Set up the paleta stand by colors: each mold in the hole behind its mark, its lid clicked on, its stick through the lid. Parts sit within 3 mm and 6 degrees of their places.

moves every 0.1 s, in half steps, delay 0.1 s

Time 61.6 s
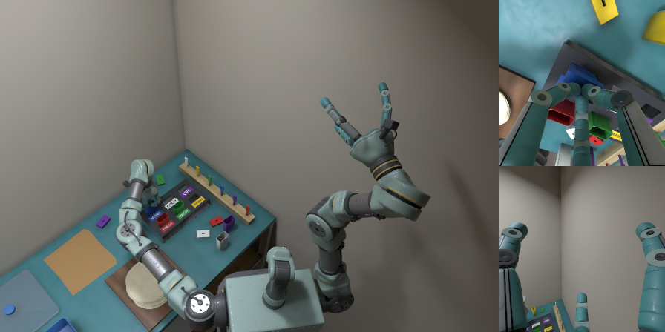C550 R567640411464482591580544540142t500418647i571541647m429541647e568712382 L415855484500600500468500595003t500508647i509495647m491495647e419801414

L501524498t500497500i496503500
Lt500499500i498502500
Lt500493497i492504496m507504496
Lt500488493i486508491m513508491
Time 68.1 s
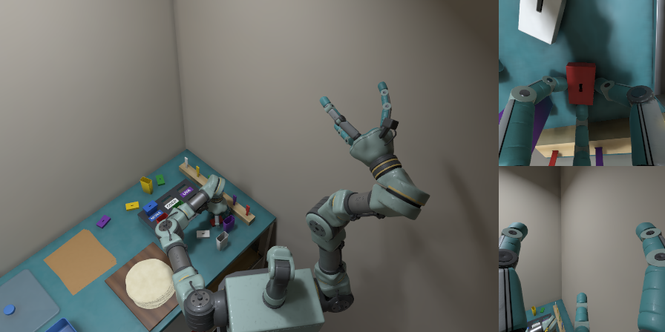C550 R567640412464482591580544540142t500418647i571541647m429541647e568712382 L491881485507599493414510550037t500526647i524485647m478487647e447824430

Lt500491496i489507495m510505495
Lt500486495i483510492m514508492
Lt500485494i482511492m516509492
Lm515509493
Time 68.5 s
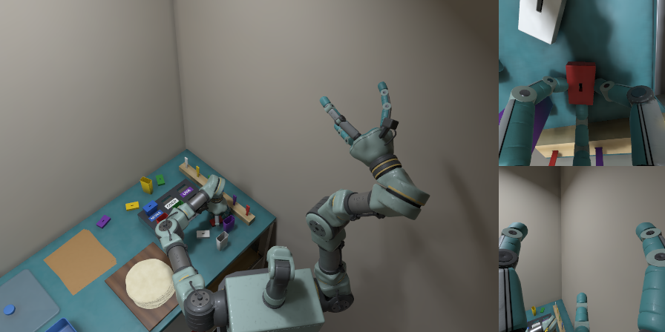C550 R567640412464482591580544540142t500418647i571541647m429541647e568712382 L491881485507599493414510550034t500525646i524486646m480488646e447824430

L502490497t500490497i488508495m510506496
L501478498
L498456499500498500500
L494434501t500490496
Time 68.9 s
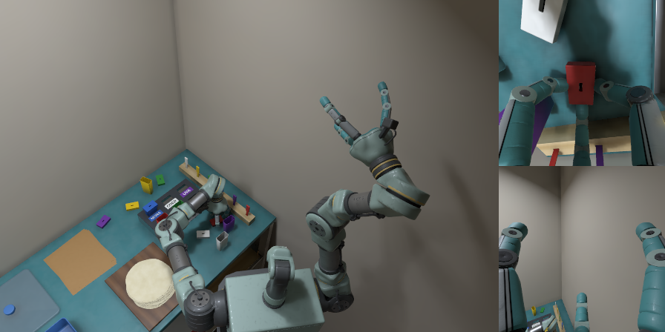C550 R567640412464482591580544540142t500418647i571541647m429541647e568712382 L491879485507599493414510550034t500525647i523486646m480489646e447823430

L486414505500494503500
L474398510502492504500
L454390520501490506500
L431390530501488506500
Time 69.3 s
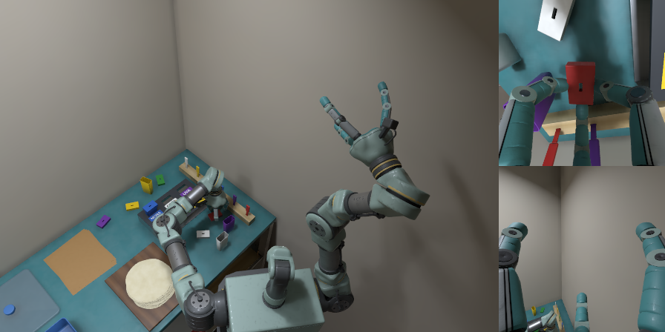C550 R567640412464482591580544540142t500418647i571541647m429541647e568712382 L487865486506600494412508547034t500525647i523486646m480489646e445813432

L408402538502484507500
L390418539502482507500
L375436528504482508500i489509495
L364454509503482510500
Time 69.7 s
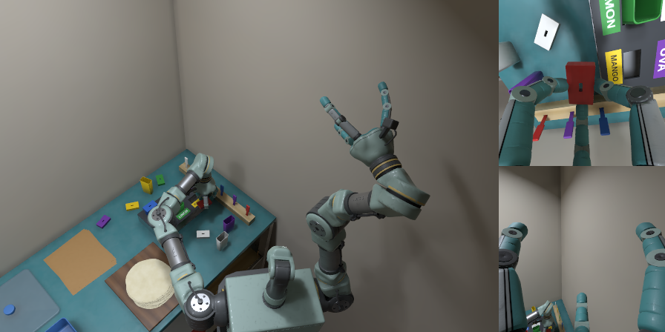C550 R567640412464482591580544540142t500418647i571541647m429541647e568712382 L471851492503600495408505540034t500525647i523486646m480489646e441801431

L363470485504480511500e435482463
L365484459504480511500e417498447
L375492437505480509500
L389500422504482508500
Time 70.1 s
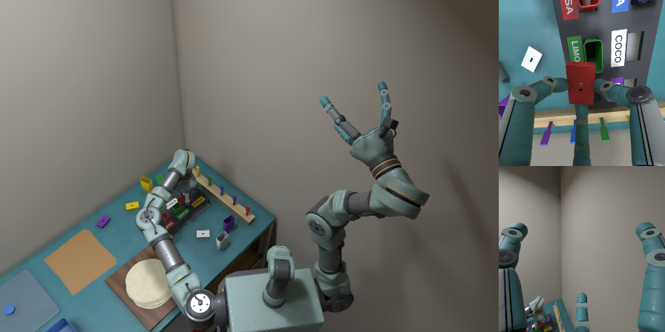C550 R566640412464482591580544540142t500418647i571541647m429541647e568712382 L450848489498600497405499530034t500525647i524486646m480489646e429799424

L407502418504484508500
L426506423502486507500
L446508436501490506500
L465512453500492503500
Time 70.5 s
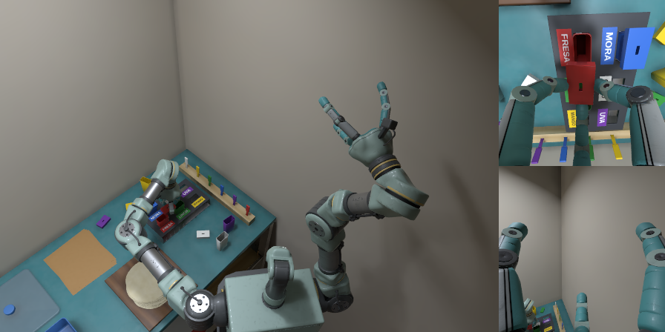C550 R566640411464482591580544540142t500418647i571541647m429541647e568712382 L436849477495600499403495522034t500525647i524486646m480489646e416801412

L479510471
hold
L498502493
hold
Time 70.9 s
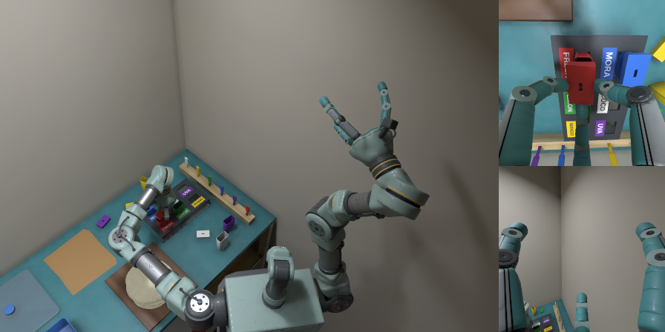C550 R566640412464482591580544540142t500418647i571541647m429541647e568712382 L433851473494600499402495520034t500525647i524486646m480489646e414802408

Li489510495m510505496
L502496497
hold
hold
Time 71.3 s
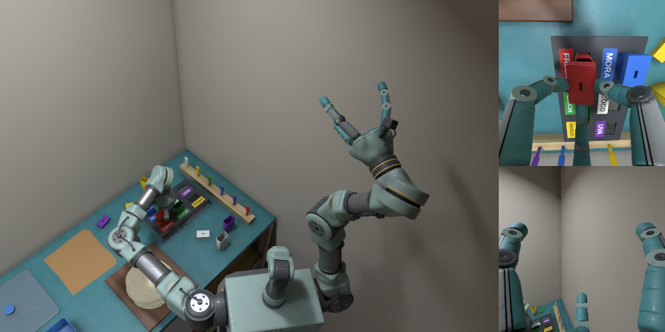C550 R566640412464482591580544540142t500418647i571541647m429541647e568712382 L433851473494600499402495520034t500525647i524486646m480488646e413802408

hold
Lt500488496i488510495m510506496
Lt500488495i487510494
L504496498m511507495
hold
Li486511494
Lt501487495
Lm512507495
Li485511493m512508494
L503502500500500503500i484512493
L502514501501500506500t501486494
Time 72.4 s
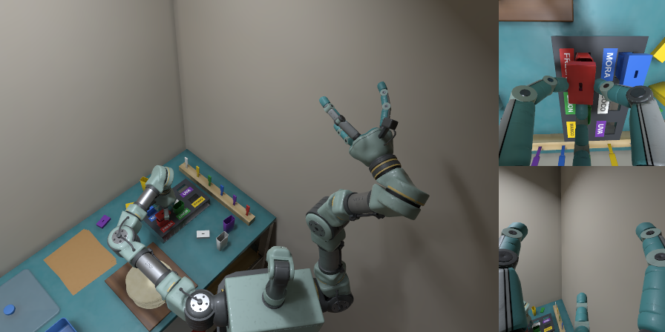C550 R566640412464482591580544540142t500418647i571541647m429541647e568712382 L433851473494600499402495520034t500525647i524486646m480489646e413802408

L502522501500500507500t501486494
L503526500t501486494
L501520498t501486494
L502514497
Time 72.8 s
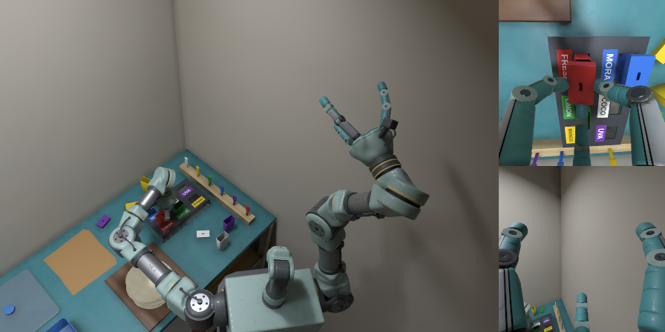C550 R566640412464482591580544540142t500418647i571541647m429541647e568712382 L433855474491600499402492520034t500524646i524486647m480489646e414804409

L500506497
L494502498
L490498497
L490498497500500497500
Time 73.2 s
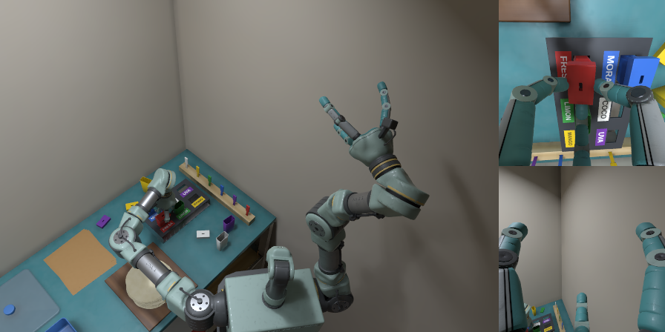C550 R566640412464482591580544540142t500418647i571541647m429541647e568712382 L433856474491600499402492520034t500524646i524486647m480489646e414805409

L491498498499500492500
L493500500497500485500
L496502499496500479500
L498502499496500479500
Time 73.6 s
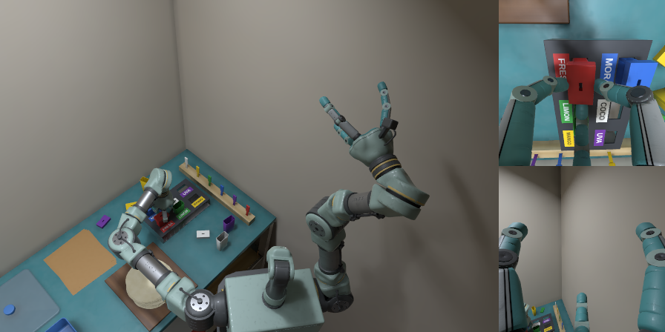C550 R566640411464482591580544540142t500418647i571541647m429541647e568712382 L431856474498600497402498520034t500524646i524486647m480489646e413805408

L501502498496500482500
L506502499497500488500
L507502500
L508500499
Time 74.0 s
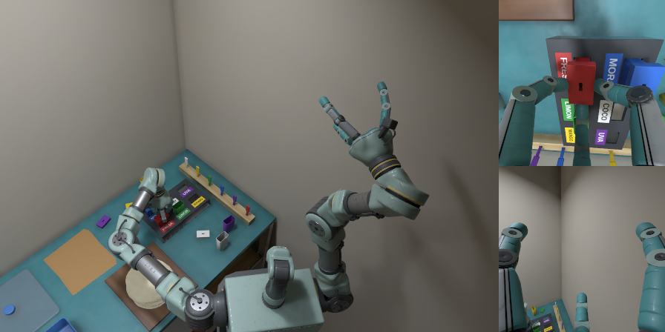C550 R566640412464482591580544540142t500418647i571541647m429541647e568712382 L431857474506600495402506520034t500524646i524486647m480489646e413806408

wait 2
Lt501486494i484512492m511507495
hold
Lt501489496i487509494m508506496
Lt500496499i496503499m503502499
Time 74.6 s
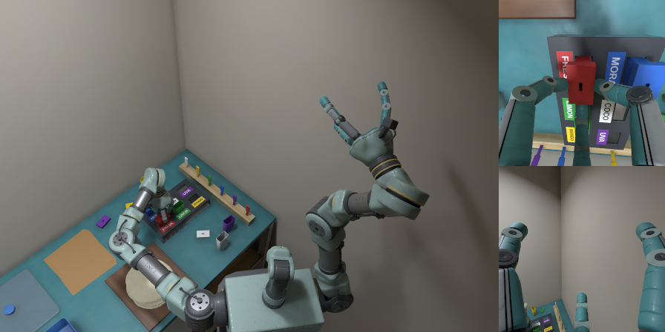C550 R566640411464482591580544540142t500418647i571541647m429541647e568712382 L432857474506600495402507520034t500524646i524486646m480489646e413806408

Lt500501500i501500500m499500500
Lt500502500i502499500m499499500
Lt500503500i503499500m498498500
Lt500504500i503498500m497498500
Lt500505500i504498500m494497500
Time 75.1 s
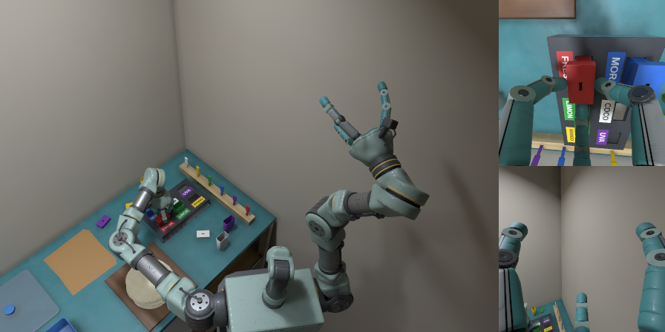C550 R566640412464482591580544540142t500418647i571541647m429541647e568712382 L432857474506600495402507520039t500527647i526484647m478488646e413806408

Li501500500m495497500
hold
hold
L501494498
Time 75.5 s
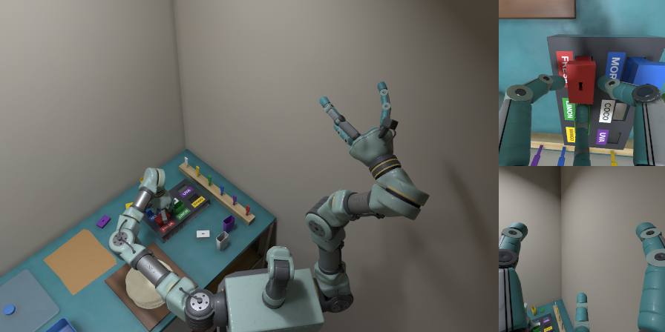C550 R566640412464482591580544540142t500418647i571541647m429541647e568712382 L432857474506600495402507520048t500532647i528484647m473484646e413806408

L501484498
L502474497
L501472496503500502500
L500476493505500506500t500495500i496502500m503502500
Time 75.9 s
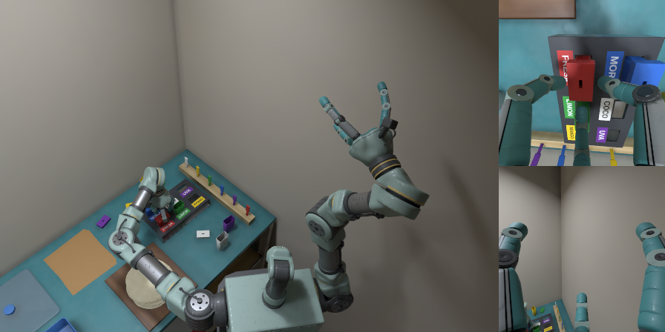C550 R566640412464482591580544540142t500418647i571541647m429541647e568712382 L432855474506600495402507520048t500532647i528484647m473484646e413806408

L497486485507500510500t500487500i489506500m510506500
L495492481509500512500t500487500i489506500
L493496482t500487500i489507500m510506500
L496498489t500494500i495503500m504503500
